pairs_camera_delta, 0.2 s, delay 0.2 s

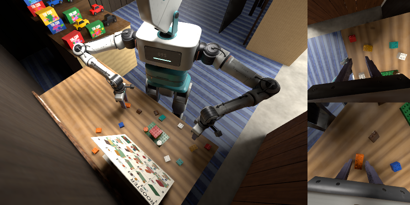R -211 10 1081, 4 54 84, -10 84 -53, 51. L 262 194 880, 4 54 84, -73 59 -34, 51. Base. Camera 938, -4 -54 -84

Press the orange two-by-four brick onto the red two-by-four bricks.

R: position x=+1 y=+9 z=+11 rotation rx=-0.2 ry=+0.0 rz=+0.0 grip=-40 | L: position x=+0 y=+0 z=+0 | base forward=+0 left=+0 turn_left=+0.0
